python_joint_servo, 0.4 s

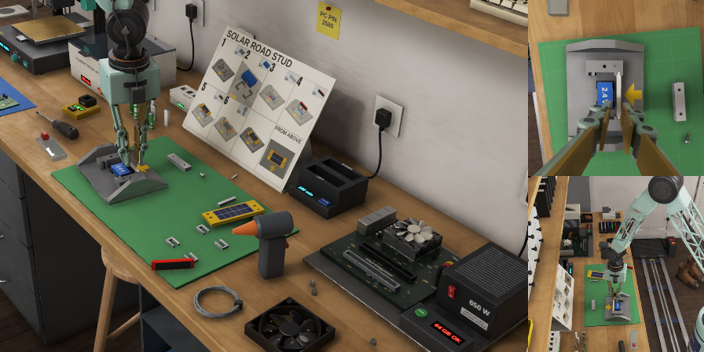R joints 29 34 125 10 22 66, 573 -271 81, 2 6 -100, 97 -24 0, 18. Torso joints 155. Base. Camera -215 -1616 977, 57 63 -52, 76 -65 5
arm.servo_j([0.501, 0.587, 2.180, 0.171, 0.392, 1.153])
arm.gripper.move(0.018)
torso.move(0.155)
base.move(0.000, 0.000, 0.000)

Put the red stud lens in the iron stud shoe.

arm.servo_j([0.637, 0.576, 2.138, 0.123, 0.438, 1.558])
arm.gripper.move(0.022)
